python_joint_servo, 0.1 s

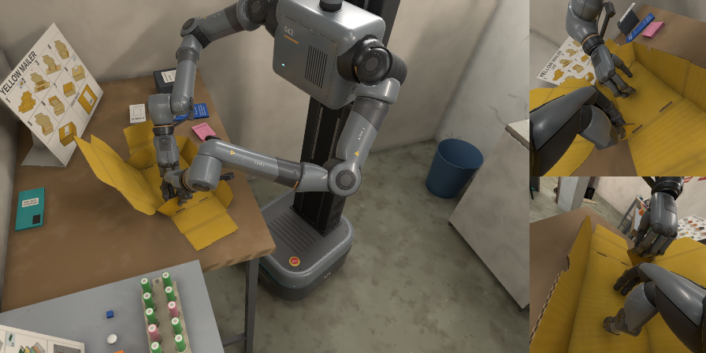R joints 24 59 -48 113 64 -46 -12, 508 -145 819, 1 1 -100, 51 86 1, 53, tips 17 12 123, 27 81 125, 6 81 124, -13 41 66. L joints 34 22 -36 92 62 -69 -53, 571 -17 863, 21 -8 -97, 6 100 -7, 0, tips 16 -36 122, 24 -49 122, 6 -52 124, -13 -54 120. Torso joints 672. Base. Camera 908 673 1743, -48 -49 -72, -75 66 5
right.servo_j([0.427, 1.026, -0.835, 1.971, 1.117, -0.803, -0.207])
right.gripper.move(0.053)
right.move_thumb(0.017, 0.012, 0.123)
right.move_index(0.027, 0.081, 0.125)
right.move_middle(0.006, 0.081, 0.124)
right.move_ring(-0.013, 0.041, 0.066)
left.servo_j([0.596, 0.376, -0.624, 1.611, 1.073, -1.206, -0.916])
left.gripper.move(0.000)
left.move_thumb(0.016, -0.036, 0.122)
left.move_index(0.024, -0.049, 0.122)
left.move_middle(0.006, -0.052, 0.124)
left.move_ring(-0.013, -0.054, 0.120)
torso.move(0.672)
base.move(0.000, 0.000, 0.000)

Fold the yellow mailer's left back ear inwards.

right.servo_j([0.402, 1.008, -0.849, 1.922, 1.138, -0.752, -0.264])
right.gripper.move(0.037)
right.move_thumb(0.017, 0.020, 0.124)
right.move_middle(0.006, 0.080, 0.125)
right.move_ring(-0.014, 0.041, 0.067)
left.servo_j([0.519, 0.394, -0.631, 1.679, 1.026, -1.122, -0.957])
left.move_thumb(0.020, -0.061, 0.112)
left.move_index(0.023, -0.038, 0.116)
left.move_middle(0.006, -0.041, 0.118)
left.move_ring(-0.012, -0.049, 0.118)
torso.move(0.670)
